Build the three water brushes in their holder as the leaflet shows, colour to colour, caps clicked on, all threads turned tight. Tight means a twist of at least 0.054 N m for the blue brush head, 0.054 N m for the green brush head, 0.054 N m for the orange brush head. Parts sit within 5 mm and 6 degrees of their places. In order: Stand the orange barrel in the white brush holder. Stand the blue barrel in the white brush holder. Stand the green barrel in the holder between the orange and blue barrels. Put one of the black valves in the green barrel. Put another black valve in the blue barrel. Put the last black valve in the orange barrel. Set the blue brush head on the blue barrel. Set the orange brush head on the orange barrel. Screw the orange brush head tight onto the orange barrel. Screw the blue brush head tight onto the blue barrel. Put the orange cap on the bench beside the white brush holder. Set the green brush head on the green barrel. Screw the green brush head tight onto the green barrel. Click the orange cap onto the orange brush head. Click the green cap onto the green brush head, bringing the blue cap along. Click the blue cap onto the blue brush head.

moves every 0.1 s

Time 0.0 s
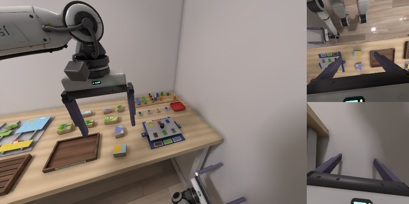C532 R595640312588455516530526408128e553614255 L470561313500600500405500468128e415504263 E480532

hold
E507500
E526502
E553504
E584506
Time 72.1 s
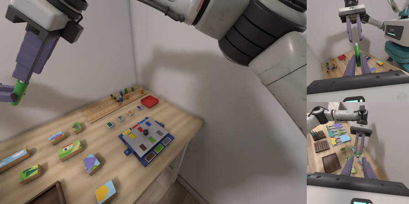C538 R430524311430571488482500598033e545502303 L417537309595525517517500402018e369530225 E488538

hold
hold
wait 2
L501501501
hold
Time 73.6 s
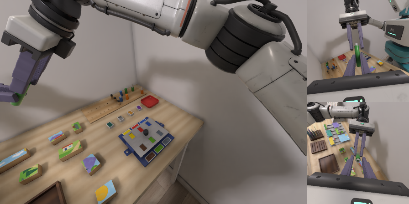C538 R423532310430571488482500598033e540506303 L418537309595526517517500402018e370530226 E488538

R497502500
R499501500
hold
hold
R500500500500500500495
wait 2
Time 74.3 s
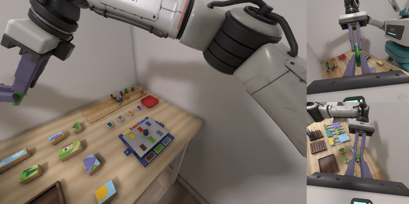C538 R422533310430571487483500598018e539506303 L418537310595526517518500402018e370530225 E488538

L500499500500501500516
hold
hold
L501500499500500500500
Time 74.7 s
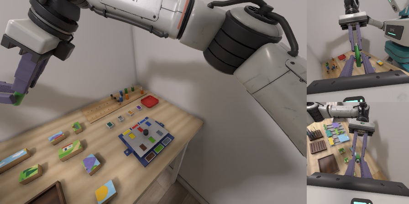C538 R422533310430571488483500598018e539506303 L417537310595526516517500401033e370530226 E488538

hold
hold
R504500501500503499500 L497499500
R512499502501508496500 L492498499
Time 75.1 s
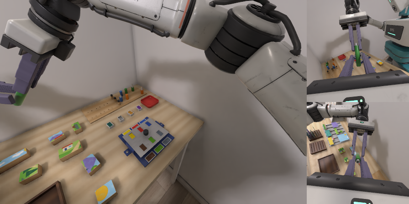C538 R422533310431571489484500599018e540505303 L417537309595526517517500401034e370530226 E488538

R526498505501516492500 L487496497
R541500509500525488500 L483495496
R551503511498531486500 L489501504500498502490
R554505511497533485500 L502511518499493506500
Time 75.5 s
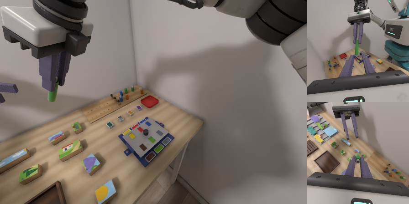C538 R441533314445583514525500597018e551493298 L412537310594528519520500402034e370530227 E488538

R555506511495534484500 L514520529497489509500
R555506511492534485500e508475481 L521525535496486511500
R555507512491534486500 L524527538496485511500
R555508512489534487500 L526527539496484511500
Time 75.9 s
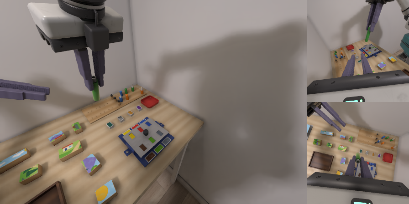C538 R466536319474594524569500572018e556482291 L421548326583544535539499408024e370529228 E488538

R554508511488534489500 L526527539495484512500
R554508511487534491500 L525527538495484511500
R554509511486534493500 L526527538494484510500e509485523
R553510511486533494500 L526527538493484510500
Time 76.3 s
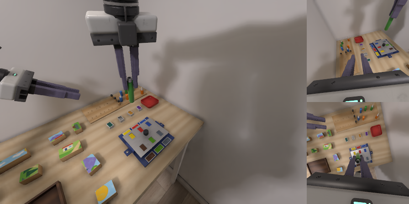C538 R489540324496599511596501528018e561481290 L432560342565560547559499419024e373525235 E488538

R544510509487528496500 L526527538492485510500
R530509506491519498500 L526527538492485510500
R517506504495511499500 L526527538492484509500
L526527537491484508500
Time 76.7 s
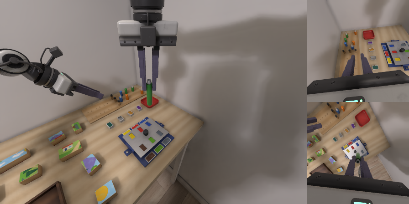C538 R501543326500600500600500503018e567484293 L444572358545574551576499435024e383516252 E488538

R501500500500501499500 L524526535491485508500
L521524531492486507500
L515521523495490505500
L509518515498495502500
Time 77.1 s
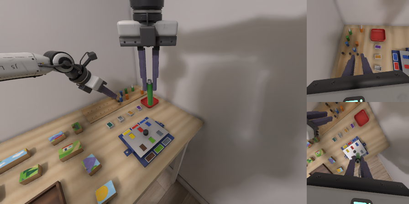C538 R501543326501600500600499503018e567484293 L452581370530582549585500448024e400512269 E488538

L504511508
L500505503
L500501500e502497500
Re499498498
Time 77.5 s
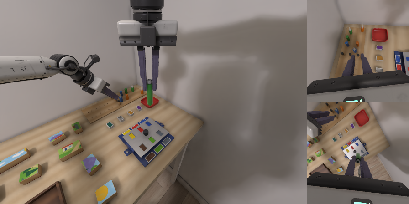C538 R501543326501600500600499503018e567484293 L453583372529582549586500449024e403513271 E488538

hold
hold
hold
hold
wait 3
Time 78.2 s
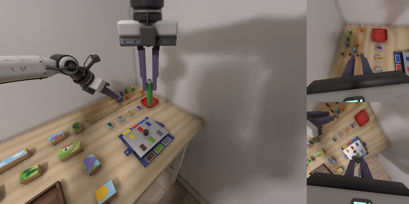C538 R501543326501600500600499503018e567483292 L453583372529582549586500449024e403512271 E488538

L501505503
L503510506
L505515509
L505516510
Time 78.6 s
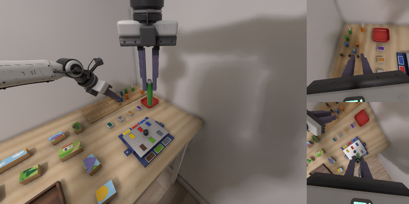C538 R501543326501600500600499503018e567483292 L454588374529582549586500449024e405515273 E488538

L505514508
L504510507500500500476
L503506504
L501503502
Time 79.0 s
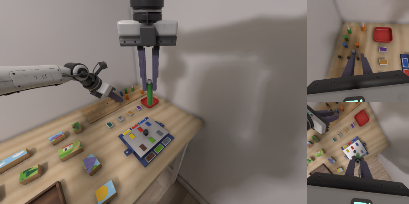C538 R501543326501600500600499503018e567483292 L456592377530582549586500448020e408519276 E488538

hold
hold
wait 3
L500495500
L500489500
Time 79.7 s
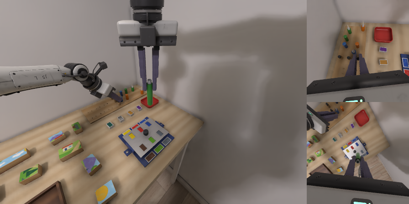C538 R501543326501600500600499503018e567483292 L456592377529582549586500449010e408519276 E488538

L500482500
L499479498
L495477488
L489475477
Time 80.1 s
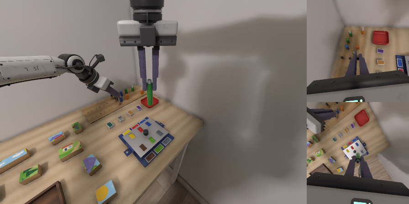C538 R501543326501600500600499503018e567483292 L455583375529582549586500449010e406514273 E488538

L484473467
L482472461
L482472459
L481472459e475483462
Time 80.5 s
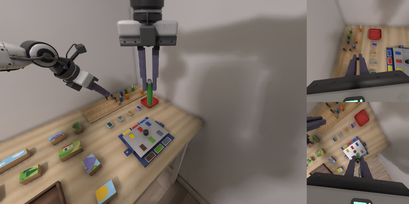C538 R501543326501600500600499503018e567483292 L447571359529582550586500449010e394505259 E488538

L480473458e477486460
L481474458
L481476458
L481478461
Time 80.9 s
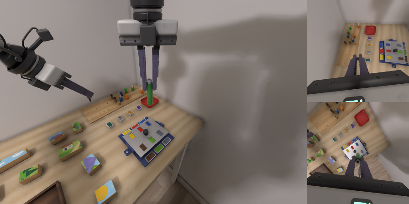C538 R501543326500600500600500503018e567483292 L439559341529582550586500449010e383501241 E488538

L486485470
L491493481
L496498491
hold
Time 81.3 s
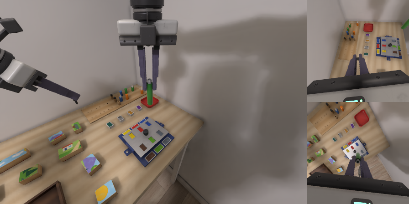C538 R501543326501600500600499503018e567483292 L434555332530582549586500449010e379502232 E488538

hold
hold
hold
B500500504
B500500509
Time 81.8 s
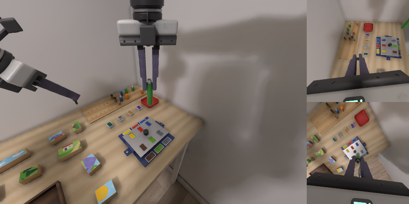C538 R501543326501600500600499503018e567483292 L434555332529582549586500449010e379502232 E488538

L499500500 B500500515
B500500520
R499500500 B500500525
B500500529
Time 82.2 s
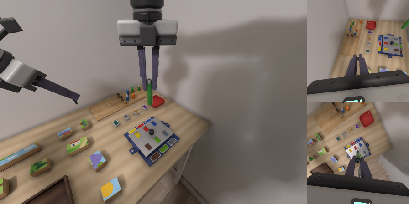C538 R501543326501600500600499503018e567483292 L434555332529582549586500449010e379502232 E488538

L499500499 B500500533
B500500538
B500500543
B500500547
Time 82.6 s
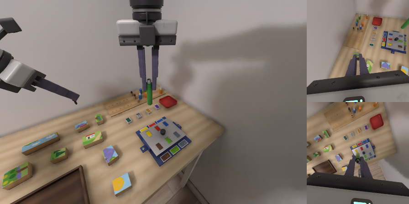C538 R501543326501600500600499503018e567483292 L434555331530582549586500449010e379502232 E488538

B500500551
B500500555
R499500500 B500500559
B500500562
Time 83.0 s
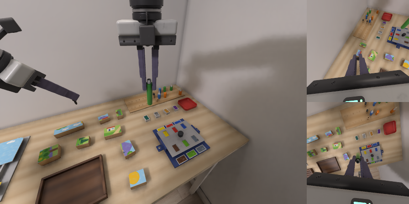C538 R500543326501600500600499503018e566483292 L434555331530582549586500449010e379502232 E488538

B500500566
B500500569
L499500500 B500500572
B500500574
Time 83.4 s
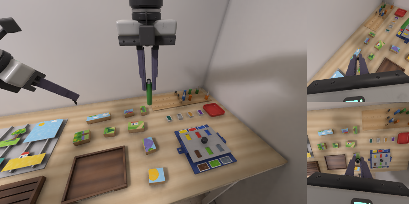C538 R500543326501600500600499503018e566483292 L434555331530582549586500449010e379502232 E488538

B500500577
L500500499 B500500579
B500500581
R500500499500499501500 B500500582
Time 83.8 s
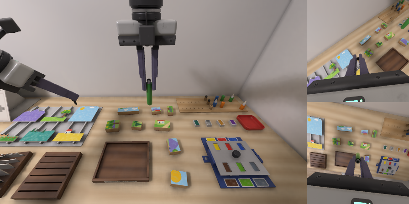C538 R500543326501600500600499503018e566483292 L434555331530582549586500449010e379503232 E488538

B500500583
R500500500 B500500584
B500500586
B500500586
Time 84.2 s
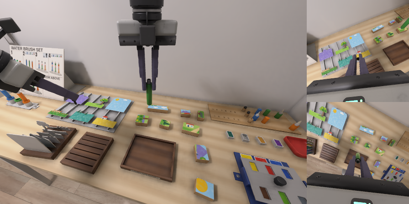C538 R500543326500600500600500504018e567483292 L434555331530582549586500449010e379503232 E488538

B500500586
B500500586
B500500585
B500500584
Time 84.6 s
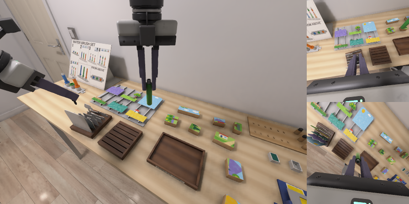C538 R500543326500600500600500504018e567483292 L434555331530582549586500449010e379503232 E488538

B500500584
B500500583
B500500581
B500500579
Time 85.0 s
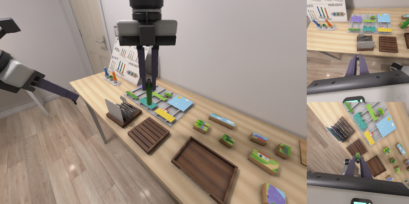C538 R500543326500600500600500504018e564483294 L434555331530582549586500449010e378503228 E488538

B500500577
B500500574
B500500572
B500500569
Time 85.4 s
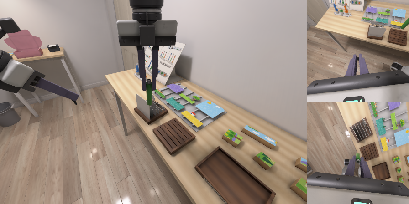C538 R500543326500600500600500504018e567483292 L434555331530582549586500449010e379503232 E488538

B500500566
B500500562
B500500559
L501500501 B500500556
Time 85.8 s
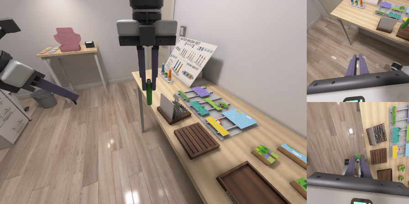C538 R500543326500600500600500504018e567483292 L434555331530582549586500449010e379503232 E488538

R501500500500501500500 B500500552
B500500547
B500500543
B500500538
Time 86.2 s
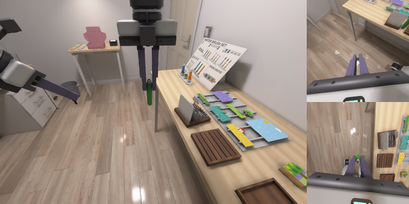C538 R501543326500600500600500503018e567483292 L434555331530582549586500449010e379502232 E488538

B500500534
B500500529
B500500525
L501500500 B500500520
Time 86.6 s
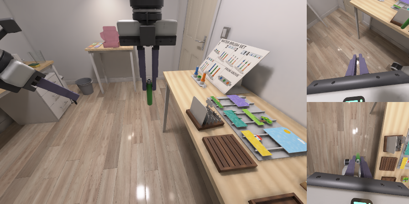C538 R501543326500600500600500503018e567483292 L434555331530582549586500449010e379502232 E488538

B500500515
R501500500 L501500501 B500500510
hold
B502500501
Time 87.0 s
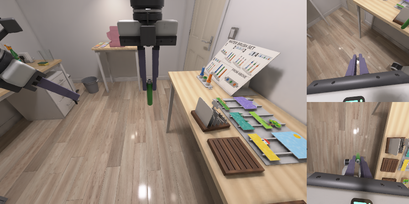C538 R501543326500600500600500503018e567483292 L434555332530582549586500449010e379502232 E488538

B507500500
B514500500
B522500500
B529500500
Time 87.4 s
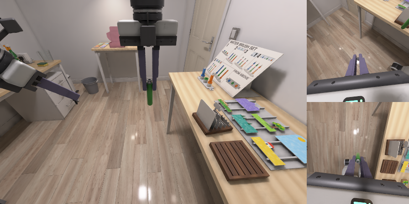C538 R501543326500600500600500503018e567483292 L434554332529582549586500449010e379502233 E488538

B535500499
R500500501 B541500499
B547500499
B552500500
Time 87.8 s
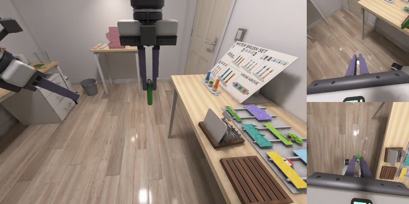C538 R501543326500600500600500503018e567483295 L434554332529582549586500449010e378502235 E488538

B557500499
B561500499
B564500499
B567500499
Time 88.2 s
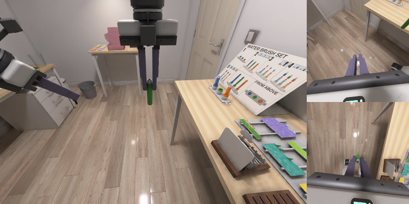C538 R501543326500600500600500503018e567483292 L434555332529582549586500449010e379502232 E488538

B569500499
B571500499
B572500499
B572500499
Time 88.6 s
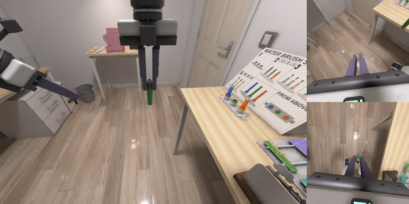C538 R501543326500600500600500503018e567483292 L434555332530582549586500449010e379502232 E488538

B570500499
B569500499
B567500499
B565500499
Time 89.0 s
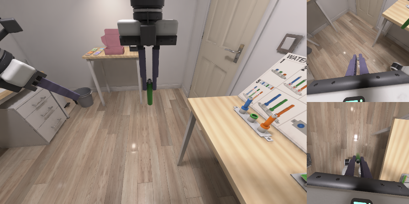C538 R501543326500600500600500503018e566483296 L434555332530582549586500449010e378502236 E488538

B561500499
B557500500
B552500500
B547500499
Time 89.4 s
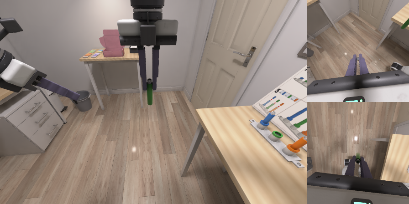C538 R501543326500600500600500503018e567483295 L434555332530582549586500449010e378502235 E488538

B541500499
B535500499
B528500500
B522500500
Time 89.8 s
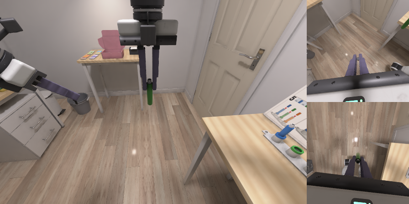C538 R501543326500600500600500503018e567483292 L434555332530582549586500449010e379502232 E488538

B515500500
B508500500
B502500498
B501500492
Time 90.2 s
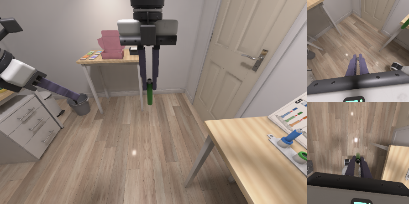C538 R501543326500600500600500503018e567483292 L434555332530582549586500449010e379502232 E488538

B503500484
B505500475
L501501501 B506500467
R501500500 B507499460
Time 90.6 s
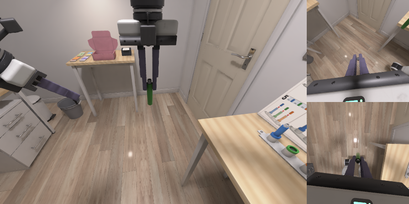C538 R501543326500600500600500503018e568483292 L434555332530582549586500449010e379502235 E488538

B509499452
B510500445
L501500501 B511500439
R501500500 B511499434
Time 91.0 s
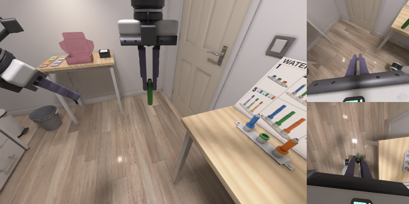C538 R501543326500600500600500503018e568483292 L435555332530582549586500449010e379502233 E488538

B512499430
B513499426
B514499422
L500500500500501500500 B514499420
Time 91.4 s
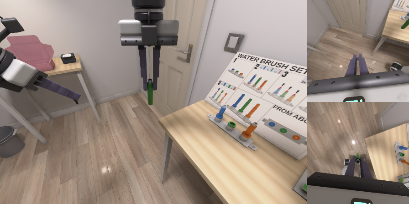C538 R501543326500600500600500503018e568483292 L435555332530582549586500449010e379502233 E488538

B514499419
B514499418
B514499419
B514499420
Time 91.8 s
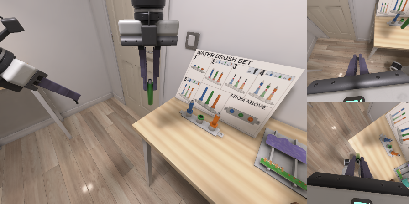C538 R501543326500600500600500503018e568483292 L435555332530582548585500448010e379502233 E488538

B514499422
B513499425
B512499430
B511499435
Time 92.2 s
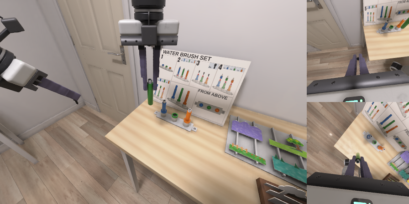C538 R501543326500600500600500503018e568483292 L435555332530582548585500448010e379502233 E488538

B511499440
B510500445
B508500452
R499500499 L499500499 B507500460
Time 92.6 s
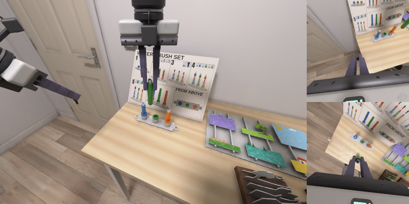C538 R501543326500600500600500503018e568483292 L435555332530582548585500448010e379502233 E488538

B506500468
B504500475
L499500500 B502500484
R499499499 L499499499501499500500 B501500492
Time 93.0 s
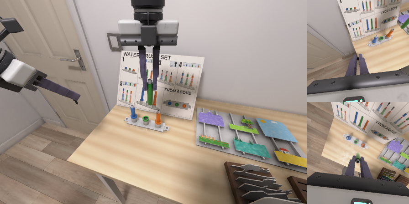C538 R501543326500600500600500503018e568483292 L435555332530582548585500448010e379502233 E488538

hold
L499500500500500500500
L500500500
hold
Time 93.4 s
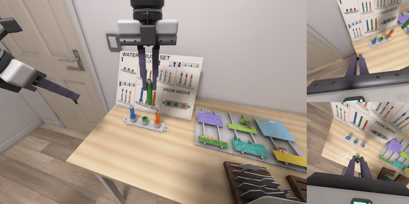C538 R501543326500600500600500503018e567483292 L434555332530582549586500448010e379502232 E488538

hold
hold
R498504504
R496510508
R493521514
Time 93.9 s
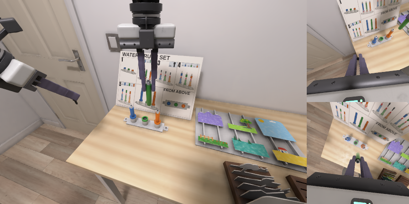C538 R500546329500600500600500503018e566484293 L434555332529582549586500448010e379502232 E488538

R491532519
R490539521
R490540520501500500500
R491536517
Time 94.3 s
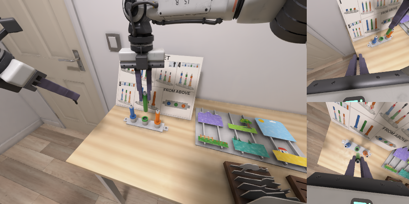C538 R495563337501600500600499503018e561492299 L434555332529582549586500448010e379502232 E488538

R494530512
R497522506
R499515502
R500510500
